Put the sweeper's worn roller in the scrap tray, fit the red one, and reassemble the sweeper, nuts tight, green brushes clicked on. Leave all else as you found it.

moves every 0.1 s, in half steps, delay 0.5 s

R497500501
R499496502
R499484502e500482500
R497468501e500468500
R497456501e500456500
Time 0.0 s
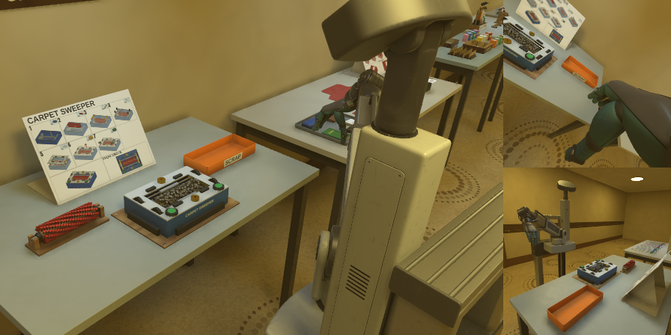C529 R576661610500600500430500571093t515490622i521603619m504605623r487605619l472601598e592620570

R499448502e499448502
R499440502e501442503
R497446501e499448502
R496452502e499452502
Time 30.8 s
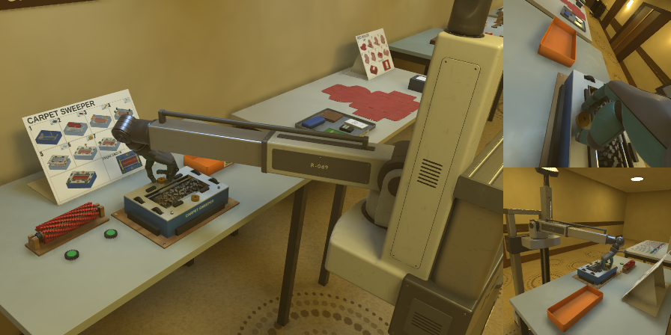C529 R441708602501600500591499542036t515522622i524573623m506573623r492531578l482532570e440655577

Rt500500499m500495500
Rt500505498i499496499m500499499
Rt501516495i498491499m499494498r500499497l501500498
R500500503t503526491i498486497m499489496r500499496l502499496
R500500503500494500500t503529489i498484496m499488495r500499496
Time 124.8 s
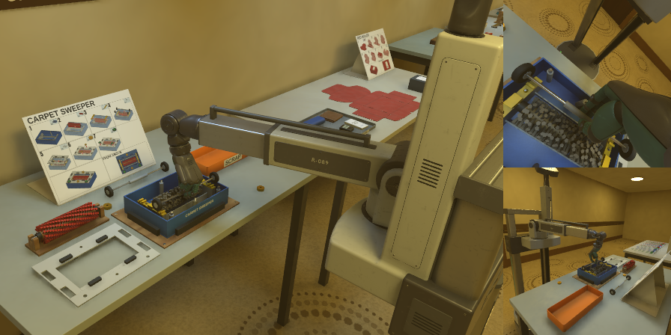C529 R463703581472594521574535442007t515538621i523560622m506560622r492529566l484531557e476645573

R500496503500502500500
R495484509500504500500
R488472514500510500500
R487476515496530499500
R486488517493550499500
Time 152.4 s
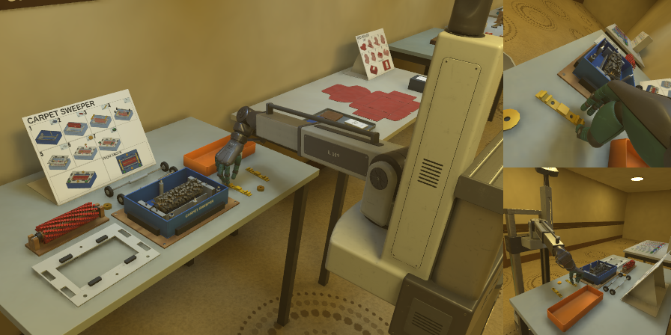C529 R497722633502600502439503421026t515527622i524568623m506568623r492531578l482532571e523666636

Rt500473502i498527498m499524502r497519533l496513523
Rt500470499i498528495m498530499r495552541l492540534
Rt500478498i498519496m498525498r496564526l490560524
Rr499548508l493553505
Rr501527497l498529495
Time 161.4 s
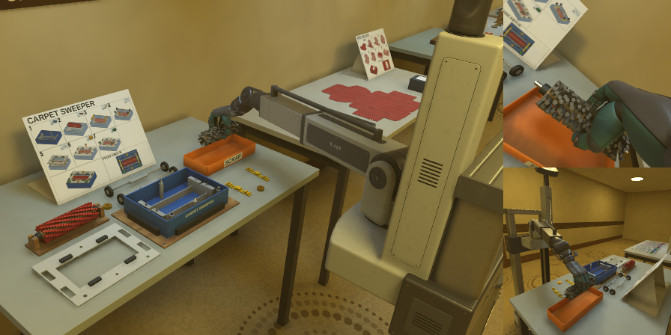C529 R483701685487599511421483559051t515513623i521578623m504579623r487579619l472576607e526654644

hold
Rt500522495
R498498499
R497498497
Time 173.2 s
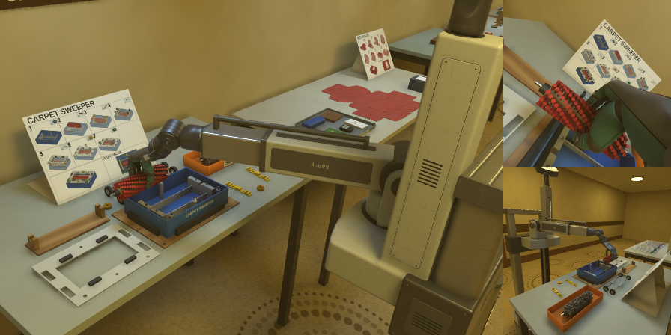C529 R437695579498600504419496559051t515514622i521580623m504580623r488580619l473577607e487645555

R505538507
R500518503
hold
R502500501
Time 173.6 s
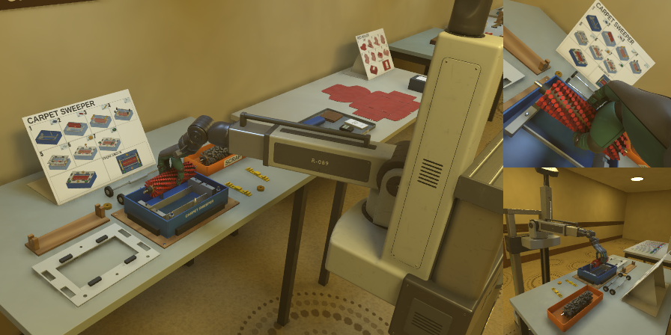C529 R454700588501600501419500558051t515514622i520580623m504580623r488580619l473577607e501650563

hold
R500500503
hold
hold
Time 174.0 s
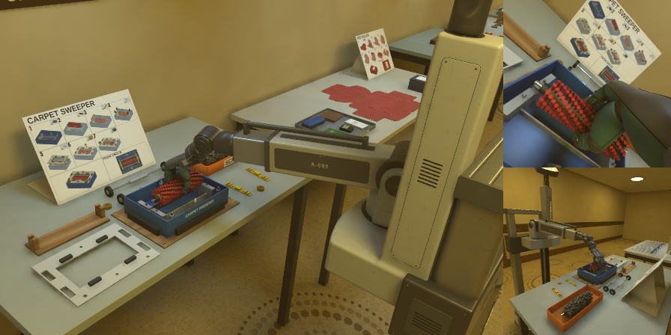C529 R455707589501600502419500558051t515514622i520580623m504580623r488580619l473577607e501654564

R500500500500502500500
R497502500500504500500
R496504499500504500500
R497508500
R500510500t500522495i500490499r500497500
R500510503
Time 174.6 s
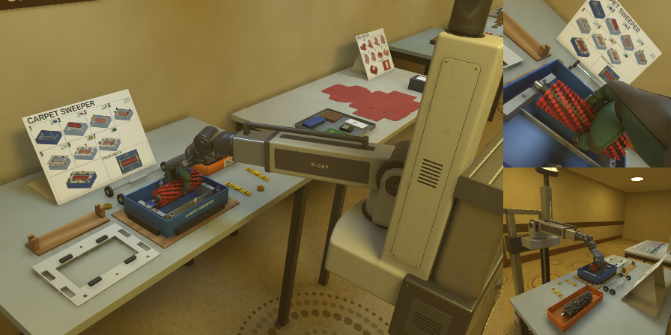C529 R455708589501600502419500559051t515514622i520580623m504580623r488580619l473577607e501654563

R500508503
R500508503
R502508501
R502508501
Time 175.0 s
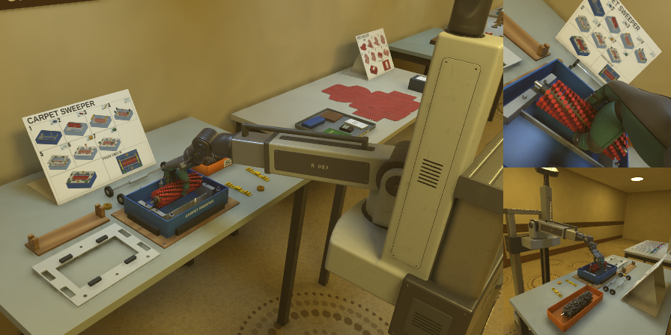C529 R454709588501600502420500560051t515514622i521580623m504580623r488580619l473577607e501656563

R500510503
R500510503
R500510503
R499508502
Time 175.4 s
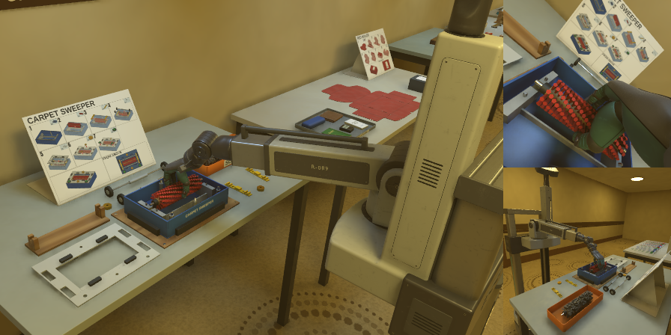C529 R455711588501600502420500560051t515514622i521580623m504580623r488580619l473577607e501657563

R499508502
R500510503
R500508503
R500500503
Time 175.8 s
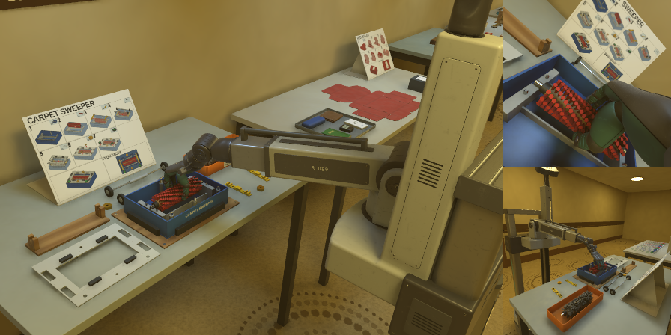C529 R455714589501600502420500560051t515514622i521580623m504580623r488580619l473577607e500659563

hold
hold
hold
hold
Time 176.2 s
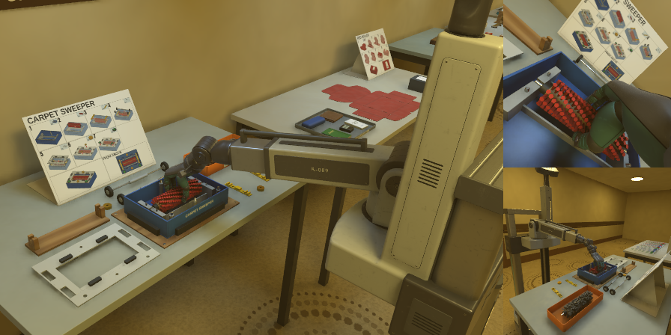C529 R454715588501600502420500560051t515514622i521580623m504580623r488580619l473577607e500660563

hold
Rt501521496i500491500m501492499
Rt500510498i500496500m500496499r500498500
Rt499500500i499500500m499500500r500501500
Rt500499500i500501500m500501500l500501500
Rr500501500
Rt500499500i500501500m500501500r500501500l500502500
Rt500499500i500501500m500502500r500502500l500502500
Rt500495500i500505500m500505500r500505500l500506499
Rt500493499i500507500m500507500r500508500l500511497
Rt500495500r500506500
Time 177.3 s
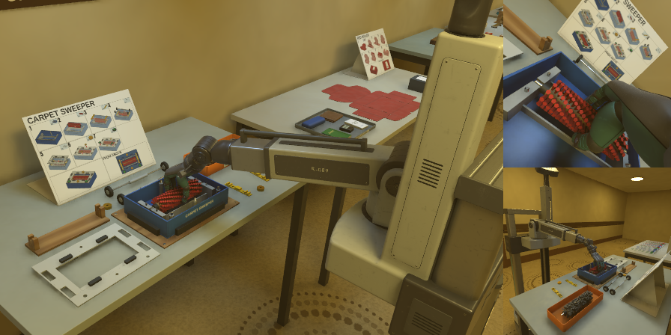C529 R454715589501600502420500560055t515512622i521582623m503582623r487581619l473578607e500660563

Rt500498500
Rm501501500
Rt500501500
R502492501
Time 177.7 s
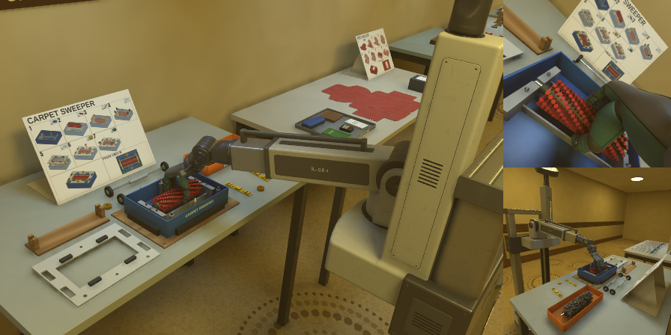C529 R454715589501600502420500560064t515507622i521587623m503586623r487586619l473584606e500660563

R502482501
R500468503
R500456503
R499446502
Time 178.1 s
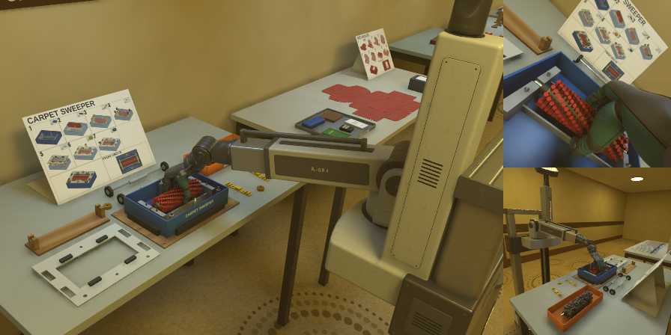C529 R454715589501600502420500560069t515505622i521589623m504589623r487589619l473589604e500660563

R499440502
R500456503
R502480501
hold
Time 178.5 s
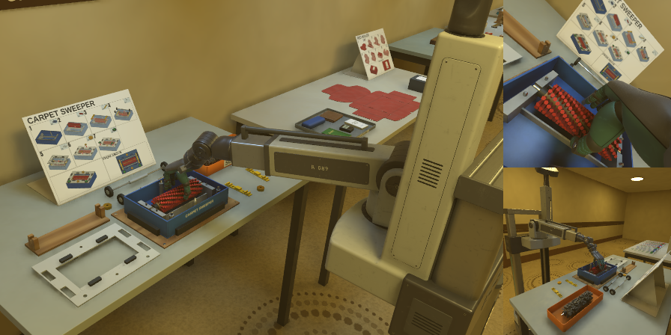C529 R455707589501600502420500560068t515506622i521589623m504589623r487589619l473590604e501655563

hold
hold
R500500503
hold
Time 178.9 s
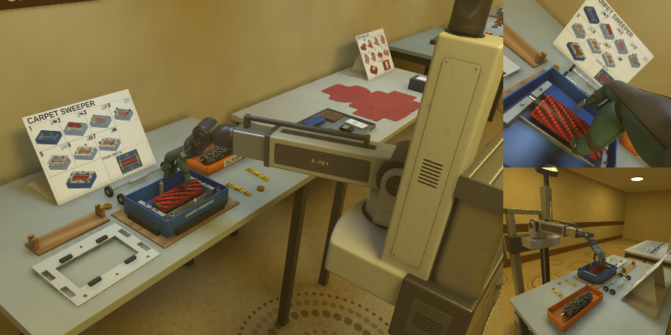C529 R455700588501600502420500560068t515506622i521589623m504589623r487589619l473590604e501648563

Rt500498500i501502500m500501500r500499500
Rt500493500i502507498m500505500r500486499l500493502
Rt500488500i503512497m501511500r501463489l502474501
Rt500487500i502512497m502514500r503452472l507452486
Rr503461465l508455471
Rt500495499r503480475l506472469
Rl503490479
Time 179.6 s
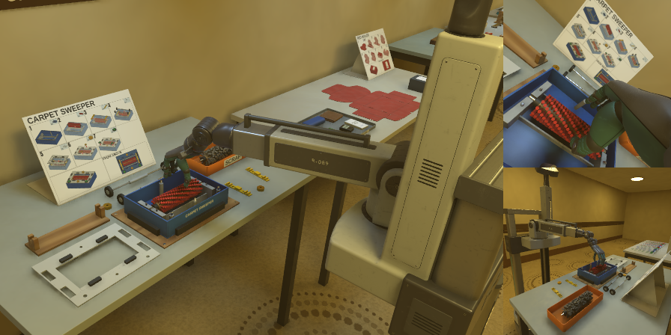C529 R455700588501600502420500560072t515504622i522592622m504591623r487586619l473588605e501648563

Rl502498493
R505500504499504502500t500502500i500498500m500499499r500498494l502499495
R522500514499518502500t500506500i500495501m500495499l501499497
R543500527500534500500t500509500i500492502m500492499
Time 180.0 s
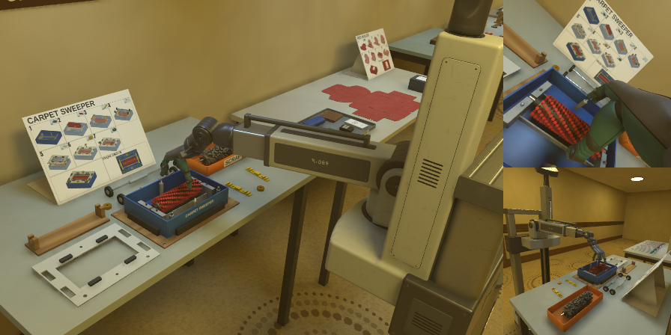C529 R455700588501600502420500560093t515491622i523603619m506604623r491535586l480536581e501648563

R559500536500546500500t500510500i500491503m500490500
R571500540500554500500t500511500i500490502m500489500
R577500543500558500500t500511500i500490502m500489501
R577500543500560500500t500511500i500489501m500489500
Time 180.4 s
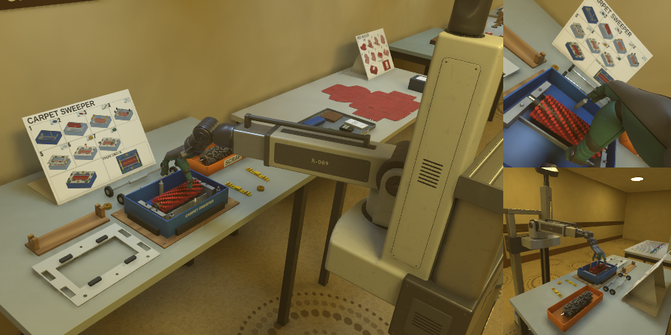C529 R456700589501600501424500565093t515493622i523601620m506603623r491532580l482533571e502648563

R575500544500558500500t500508500i500489500m500489500
R575500544501558498500t500506500i500489500m500489500
R575498542501558498500t500505500i500490500m500489500
R575498542500558500500t500505500i500490500m500489500
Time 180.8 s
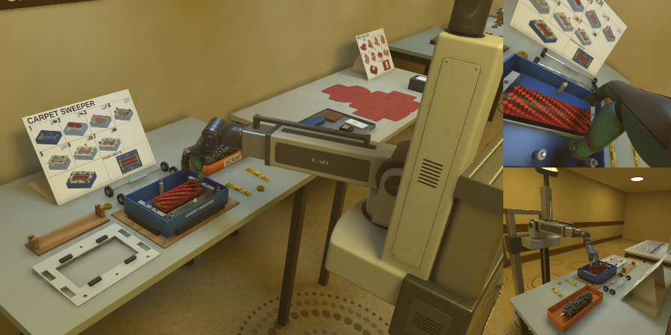C529 R471700597500600500453500588068t515506622i523589623m506589623r491532579l482532570e509648562

R575500544498558499500t500507500i500495500m500495500
R572502542498558499500t500507500i500495500m500496500
R564504537500558497500t500508500
R555508532500558497500t500501500m500498500
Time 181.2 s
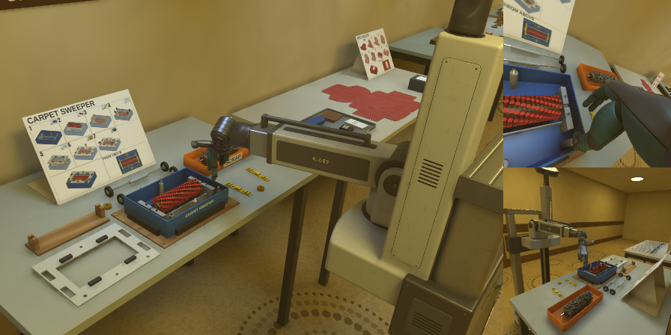C529 R487699606500600500494500600045t515515622i523575623m506575623r491532579l482532570e514648565

R549516529498552499500t501508498i500495499m500494499r500499497l501500498
R545530528500540500500t500502500i501500500m501500500r500500499l500500501
R537552522501522498500t500505499i500498500m500498500r500500499l500500501
R528568516t499500501i500502501m500503501
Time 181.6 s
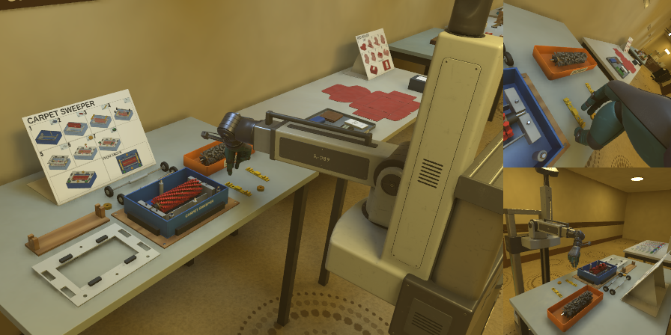C529 R504700615499600500541500591028t515524622i523568623m506568623r491532579l482532570e516648573

R515568510i500502500m500502500
R506558505i500502500
R500532503
R499510502
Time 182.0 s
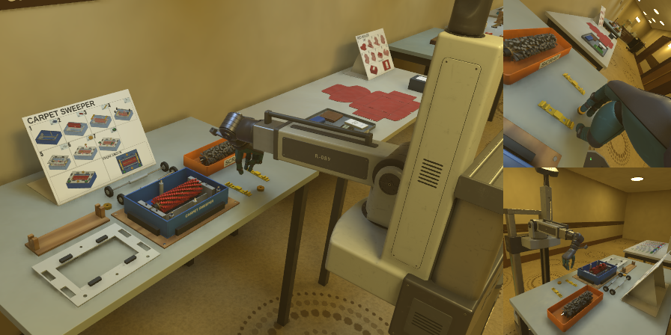C529 R512707619499600500562500579023t515528621i524566623m507566623r491531578l482532570e517653580

hold
hold
hold
hold
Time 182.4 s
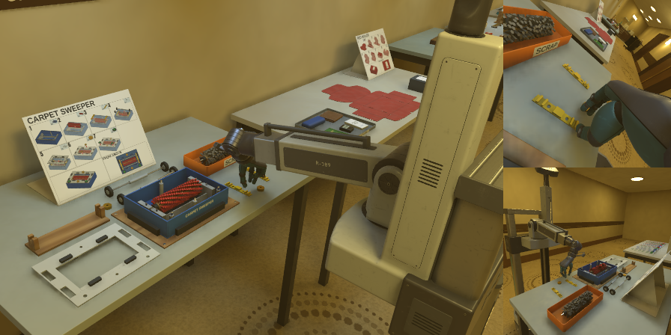C529 R514718620500600500562500579025t515528622i524567623m506568623r491531578l482532570e519663581

hold
R497500500
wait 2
R502504501
R503524505
R505542507497498500500
R503538505
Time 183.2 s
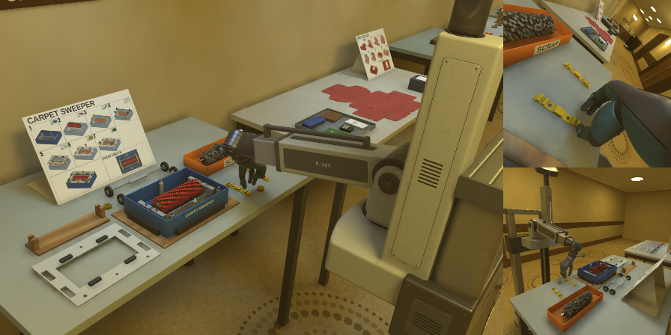C529 R514718620500600500562500579025t515528622i524568623m507568623r491531578l482532570e518663580

R500524503500500500500
hold
hold
hold
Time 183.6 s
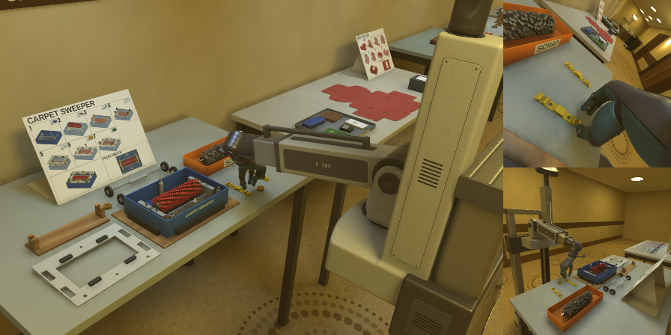C529 R514722621500600500562500579025t515528622i524568623m507568623r491531578l482532570e519667581

Rt500504500i500495500m500497500
Rt500506500i500494500m500493500
Rt500506500i500494499m500495500
Rt500505500i500495499m500495500
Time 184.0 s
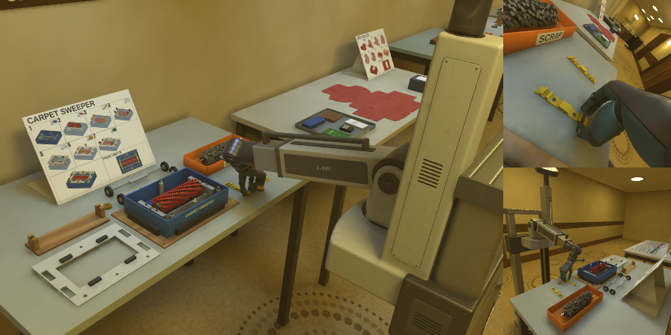C529 R514726621500600500561500579025t515528622i524568623m507568623r491531578l482532570e519669581

Rt500501499i499500500m500499500
Rt501506498i499499500m500497499r500500498l501500499
Rt502511495i499496499m499495497r500499496l501500497
Rt502513495i499494499m499494497l502499496
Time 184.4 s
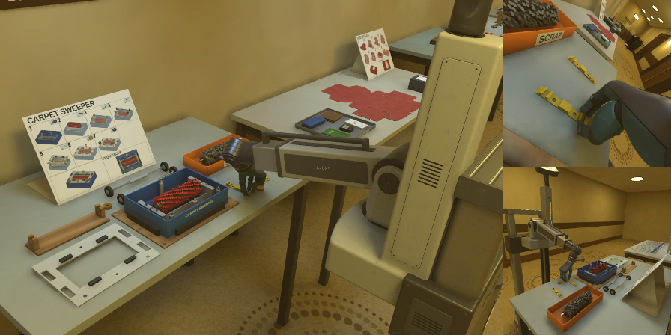C529 R514726621500600500561500579015t515532622i524562623m507563623r491531578l482532570e519669581

Rr500499496l502500496
Rt501511496i499493498m500493497r500499496l502500496
Rt500507498i500495499m500495498r500499496l501499496
Rr500499496l501499496
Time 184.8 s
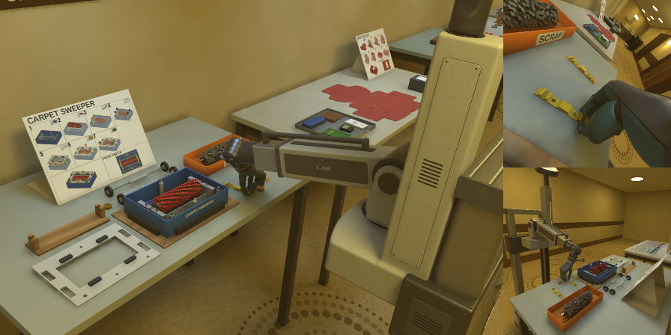C529 R514726621500600500561500579013t515534622i523562623m506562623r491531577l482532569e519669581

Ri500496499r500499496l501499496
Rr500499496
R500494503r500499496l500500498
R500486503r500500496
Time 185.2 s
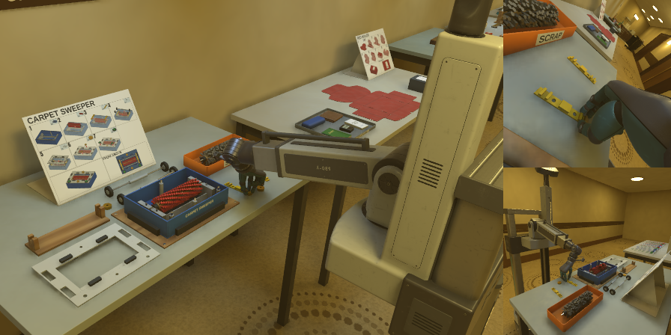C529 R514726621500600500561500579012t515534621i523561623m506562622r491530572l483531562e519669581

R499482502
R500476500r500500496l500501499
R500470500
R500474503
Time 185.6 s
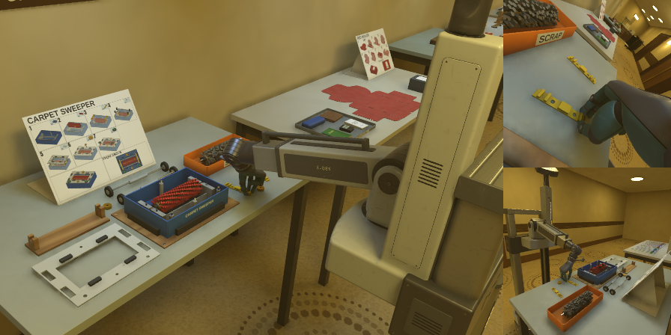C529 R514725621500600500561500579012t515534622i524561622m506562622r492529568l484530559e519669581

R500488503
hold
hold
R499474502
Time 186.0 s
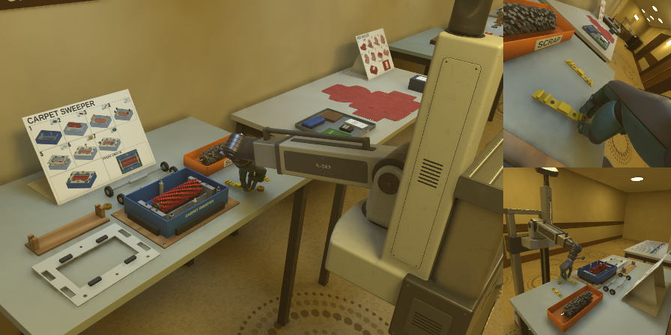C529 R514720621500600500561500579012t515534622i524561622m506562622r492528565l483531557e519664581

R496446499
R483424486
R465420470t501510497i499495499r500501498
R440440448500502500500t501511496m500494498
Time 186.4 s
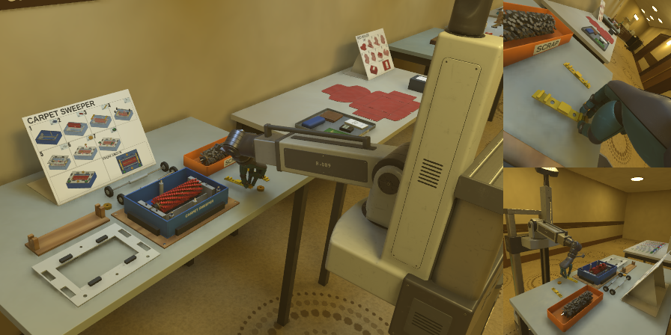C529 R514719621500600500561500579012t515534622i524561622m506562622r492528565l483531556e519663581

R417468431500504500500t501512496i499494499
R405488420502504501500
R403498416502504501500
R403502416500504500500m500493498
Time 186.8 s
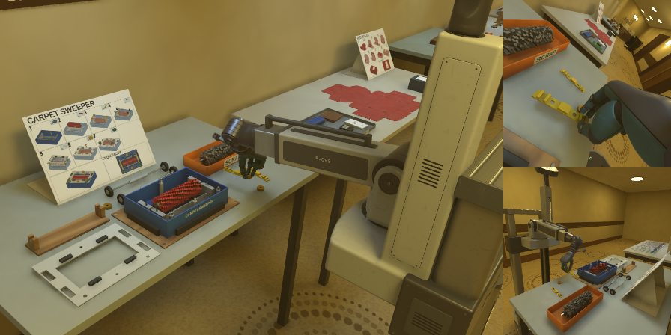C529 R511704618500600500561500579012t515534622i524561622m506562622r492529564l483531556e516651578

R402502415500504500500
R403502416500504500500
R403500416499504502500
R403500416499504502500
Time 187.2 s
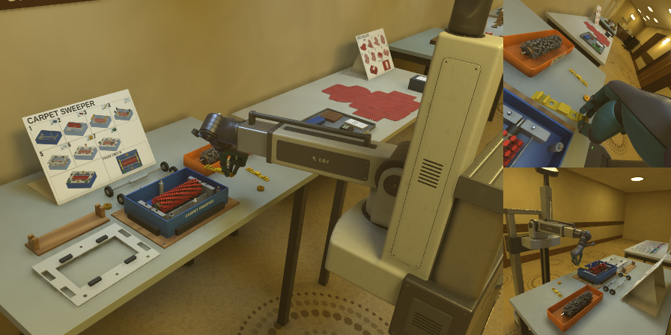C529 R489700599500600501564499577011t514534622i524560622m506562622r492529564l483531556e500648565

R403502416500504503500
R405504417500504503500
R412508424500504500500
R438524446
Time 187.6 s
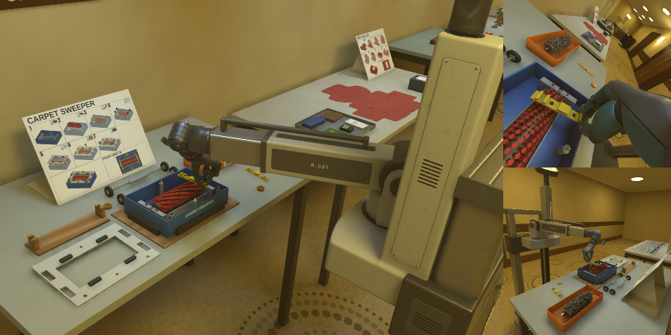C529 R469699580500600502567498575011t514534622i524560622m507561623r492529564l483531556e480648550

R465540473
R487534491t502510497i499496499m499494497
R496516499t502508497i499497499m499495497
R502506501499500502500m499495498
